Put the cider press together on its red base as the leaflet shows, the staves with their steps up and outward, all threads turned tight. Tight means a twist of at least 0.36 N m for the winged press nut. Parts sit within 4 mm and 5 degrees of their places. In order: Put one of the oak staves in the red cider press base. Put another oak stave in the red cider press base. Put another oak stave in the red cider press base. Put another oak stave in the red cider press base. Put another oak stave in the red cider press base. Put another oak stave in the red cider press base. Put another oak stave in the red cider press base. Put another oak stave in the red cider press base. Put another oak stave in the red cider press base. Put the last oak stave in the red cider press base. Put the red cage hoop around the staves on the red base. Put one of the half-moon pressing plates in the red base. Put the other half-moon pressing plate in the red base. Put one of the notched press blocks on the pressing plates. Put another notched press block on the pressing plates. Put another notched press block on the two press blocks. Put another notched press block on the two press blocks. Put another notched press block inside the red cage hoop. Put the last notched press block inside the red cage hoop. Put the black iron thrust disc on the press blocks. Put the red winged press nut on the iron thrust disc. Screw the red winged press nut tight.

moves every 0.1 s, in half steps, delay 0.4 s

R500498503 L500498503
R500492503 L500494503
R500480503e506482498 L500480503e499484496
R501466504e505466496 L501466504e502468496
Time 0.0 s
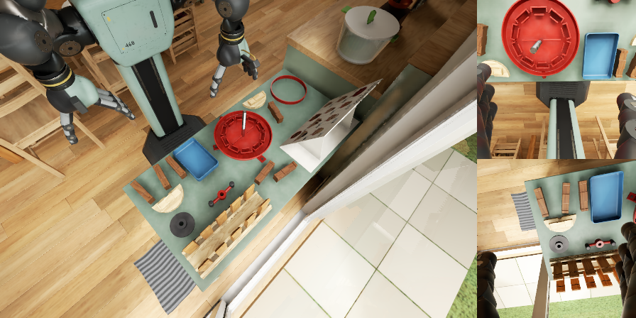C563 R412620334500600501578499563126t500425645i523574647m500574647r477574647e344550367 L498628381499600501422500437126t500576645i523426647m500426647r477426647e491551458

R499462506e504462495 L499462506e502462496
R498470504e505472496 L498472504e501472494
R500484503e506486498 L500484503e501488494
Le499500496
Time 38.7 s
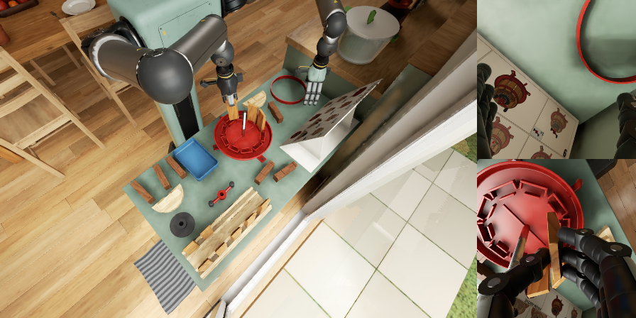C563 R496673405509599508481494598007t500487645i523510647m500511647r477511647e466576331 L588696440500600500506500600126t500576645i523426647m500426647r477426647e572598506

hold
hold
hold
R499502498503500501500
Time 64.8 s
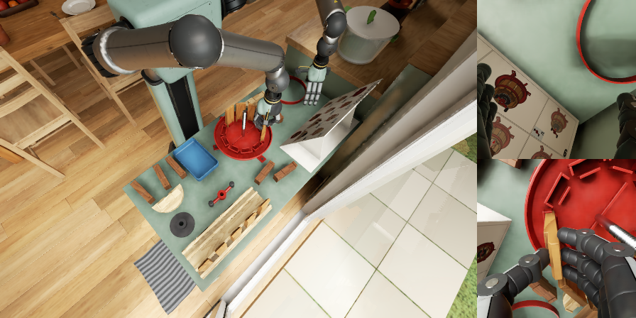C563 R530687385494600502402494518007t500486644i523510646m500510646r477511646e479573351 L587695440500600500506500600126t500576645i523426647m500426647r477426647e572598506

hold
hold
Rt500504499i500498499m500497499r500498499
Rt500501500i500499500m500499500r500499500
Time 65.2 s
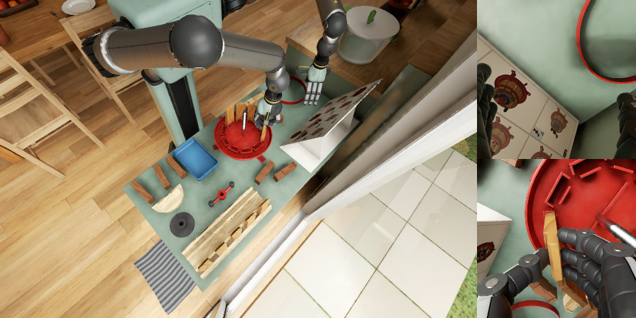C563 R530687385494600502402494518007t500486645i523510646m500510646r477511646e479573351 L588696440500600500506500600126t500576645i523426647m500426647r477426647e572598506

Rt500499500i500501500m500501500r500501500
R496496500
Rt500499500i500501500m500501500r500501500
R497494499i500502500m500501500r500502500
R497476499t500496500i500504500m500504500r500504500
R496458493500502500500t500492500i500509500m500509500r500509500
R496456458500510500500t500491500i500511500m500511500r500510500
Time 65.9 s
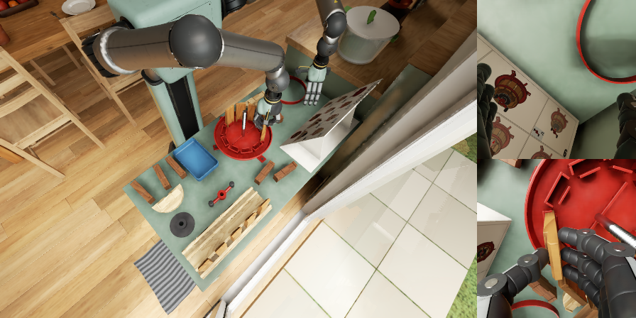C563 R530687385494600502402494518010t500484645i523511646m500512646r477512646e479573351 L588695440500600500506500600126t500576645i523426647m500426647r477426647e572598506

R495466417500518500500
R493484390500522500500
R494500380500526500500
R493506379500528500500
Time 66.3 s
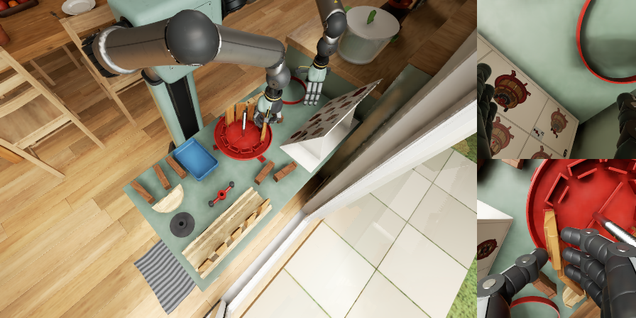C563 R530682385494600502402494518017t500481645i523515646m500515646r477516646e477570350 L588695440500600500506500600126t500576645i523426647m500426647r477426647e572598506

R491506380498526501500
R492508381498526501500
R493512379500526500500
R494518380500526500500e486552457
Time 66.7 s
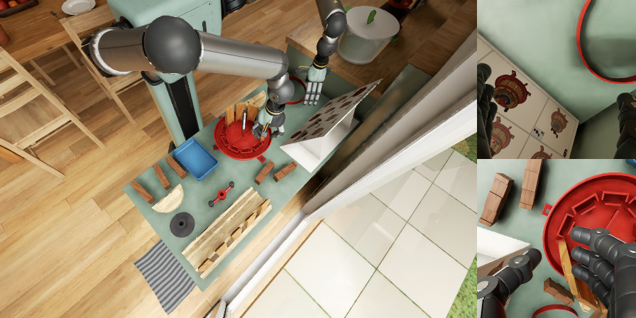C563 R529678363495600503406494534031t500475645i523523646m500524646r477523647e469569340 L587695439500600500506500600126t500576645i523426647m500426647r477426647e572598506

R494524380498526501500e492564458
R492532386498526501500e500566469
R492534393500524500500e508562481
R493530418500518500500e510558489
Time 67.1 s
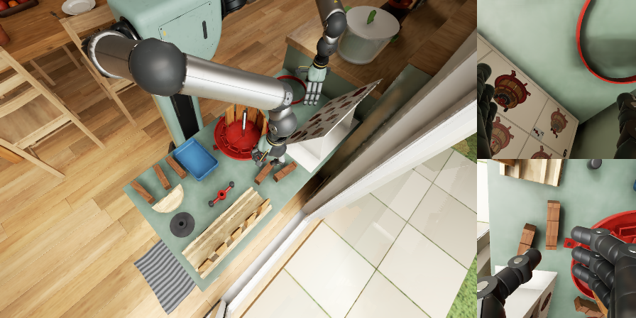C563 R528681333495600504416493554032t500474645i523524646m500524646r477524647e462576328 L588695440500600500506500600126t500576645i523426647m500426647r477426647e572598506

R493520446497512499500
R496508474
R499500494
hold
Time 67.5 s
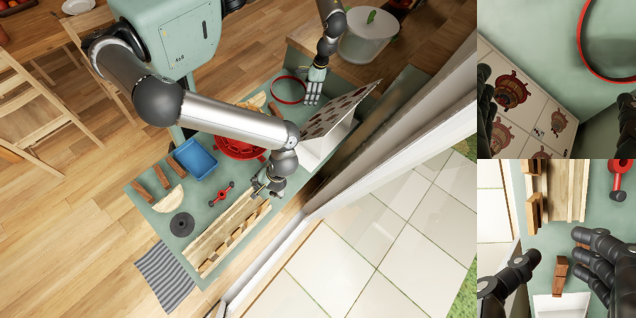C563 R528687311495600506427492568032t500474645i523524646m500524646r477524647e462586323 L588695440500600500506500600126t500576645i523426647m500426647r477426647e572598506

R497500502
hold
hold
hold
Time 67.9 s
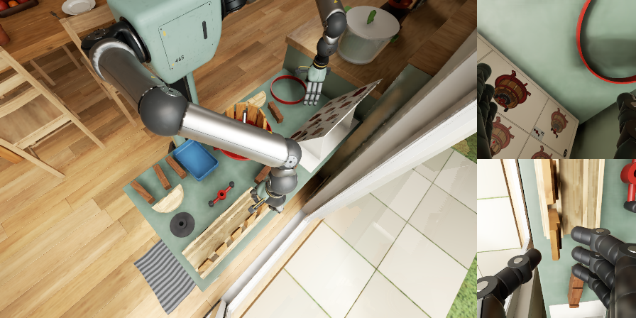C563 R528690304495600505431493572032t500474645i523524646m500524646r477524647e463591322 L588695440500600500506500600126t500576645i523426647m500426647r477426647e571598506

R496498500
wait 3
R498518501t500504500i500497500m500497500r500497500
R499536503t500506500i500496500m500496500r500495500
R499542503i500496500m500496500
R497534499t500506500i500496500m500496500r500495500
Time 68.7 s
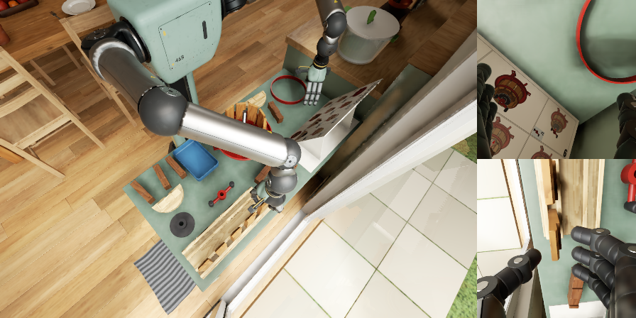C563 R527690304495600505430493572032t500474645i523524646m500524646r477524647e463591322 L588695440500600500506500600126t500576645i523426647m500426647r477426647e571598506

R497520499t500506500i500496500m500496500r500495500
Rt500506500i500496500m500496500r500495500
R497500502t500506500i500496500m500496500r500495500
Rt500506500i500496500m500496500r500495500
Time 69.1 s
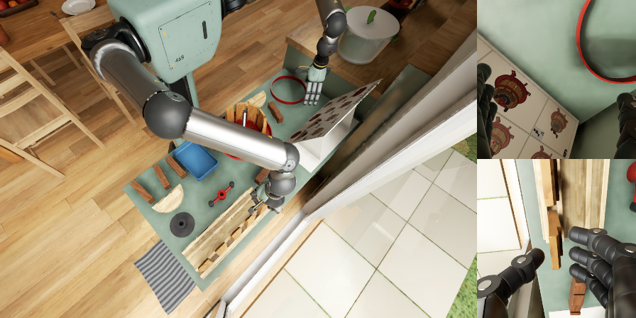C563 R528696304495600505430493571024t500479645i523520646m500521646r477520647e464595322 L588695440500600500506500600126t500576645i523426647m500426647r477426647e571598506

Rt500506500i500496500m500496500r500495500
R496498500t500501500i500496500m500496500r500499500
Ri500501500m500495500
Rt500505498i500499500m500499500r500497499
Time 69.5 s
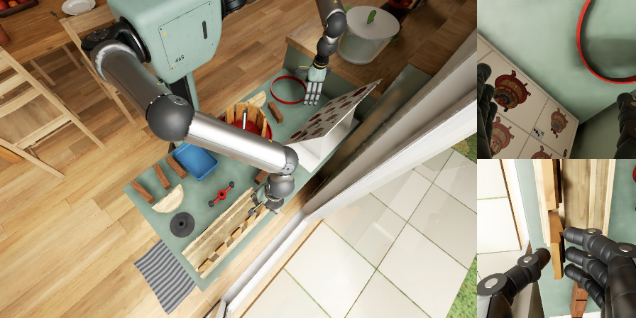C563 R528699304495600505430493571013t500485645i523516646m500516646r477514647e465597322 L588695440500600500506500600126t500576645i523426647m500426647r477426647e571598506

Rt500509496i500498499m500499499r500496498
Rt500512495i500496498m500498498r500494498
Rt500510496i500495498m500496498r500495498
hold
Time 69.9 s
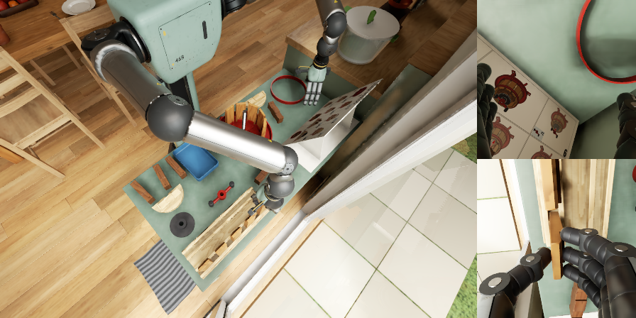C563 R528699304495600505430493571008t500486646i523514647m500512647r477513647e464597322 L588695440500600500506500600126t500576645i523426647m500426647r477426647e571598506

R497494502
R497472502
R494450506502500499500
R480438537502492499500
R460438573503484501500
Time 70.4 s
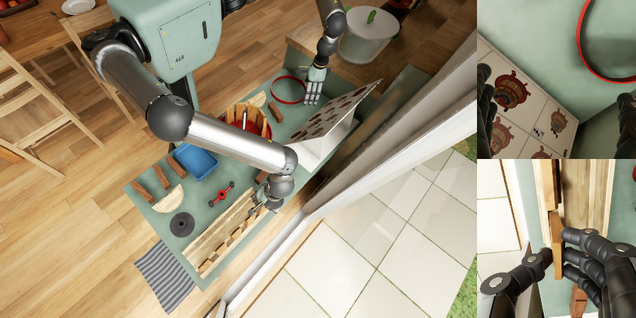C563 R528699304495600505430493571007t500489645i523514646m500513646r477512647e464597322 L588695440500600500506500600126t500576645i523426647m500426647r477426647e571598506

R450444595504480500500
R445454607506478499500
R445464607506478499500e461466489
R445468610506476499500e468470493
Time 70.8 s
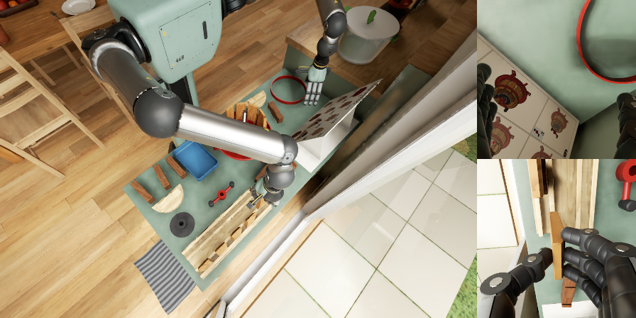C563 R525689310495600505427493568007t500489645i523514646m500513646r477512647e461590321 L588696440500600500506500600126t500576645i523426647m500426647r477426647e571598506

R444472613506476499500e475478497
R443476615506476499500e483484499
R443480615506476499500e494490501
R443484615506476499500e503490505
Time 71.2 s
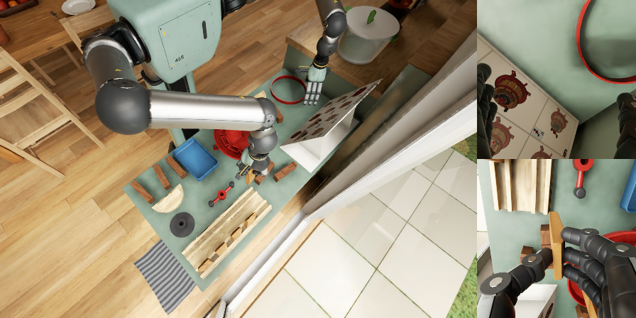C563 R514679332496600508417492555007t500489645i523514646m500513646r477512647e449581316 L588695440500600500506500600126t500576645i523426647m500426647r477426647e571598506

R444490613506476499500e511490510
R443492615506476499500
R444496613506478499500
R447502606506478499500
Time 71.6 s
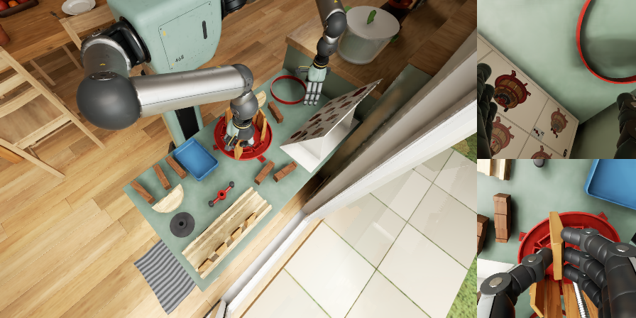C563 R502675357496599510408492539007t500489645i523514646m500513646r477512647e444576315 L588695440500600500506500600126t500576645i523426647m500426647r477426647e572598506

R464518573503484498500
R482530536502492499500
R491522512
hold
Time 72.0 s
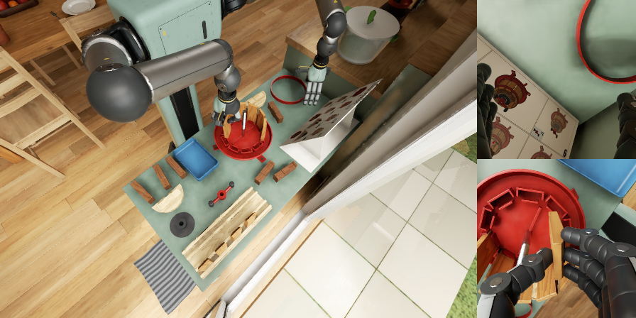C563 R490673382495599513403492522007t500489645i523514646m500513646r477512647e448574318 L588695440500600500506500600126t500576645i523426647m500426647r477426647e572598506

R496500500502500499500
hold
hold
hold
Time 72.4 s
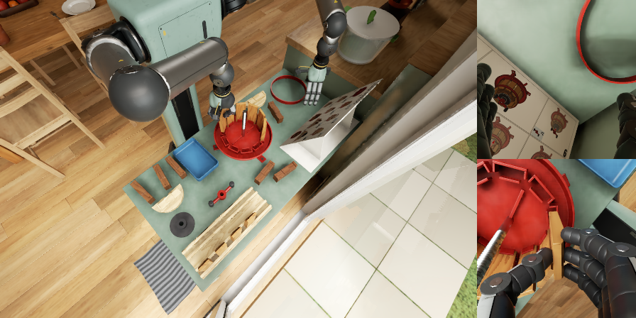C563 R486678389495599513402493516007t500489645i523514646m500513646r477512647e455578321 L588696440500600500506500600126t500576645i523426647m500426647r477426647e572598506

R500502500501498502500
R502506499499494503500
R502510499
R501510502498496501500
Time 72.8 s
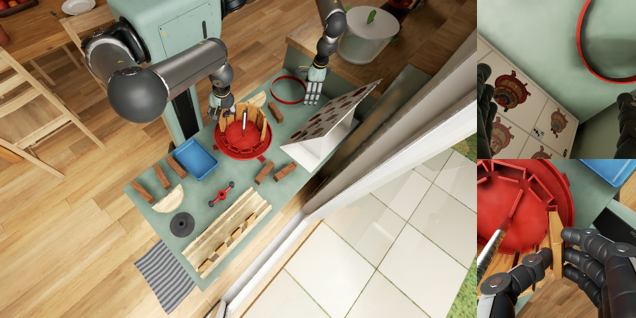C563 R486678389495599514402493516007t500489645i523514646m500513646r477512647e454578321 L588695440500600500506500600126t500576645i523426647m500426647r477426647e572598506

R498508501
R497508499
R496508498
R497506495
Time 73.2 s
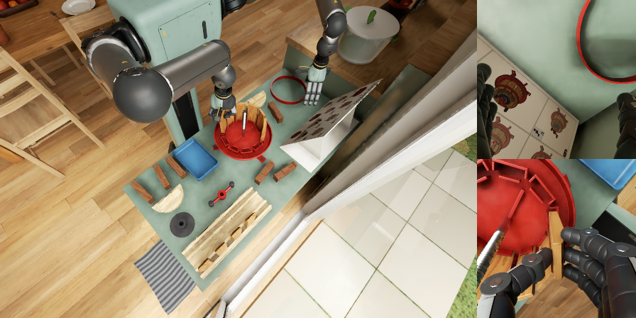C563 R487680389493599513401491513007t500489645i523514646m500513646r477512647e456579321 L588695440500600500506500600126t500576645i523426647m500426647r477426647e572598506

R498502497497500499500
R498502504496500500500
R498500508494500501500
R500500507494500501500
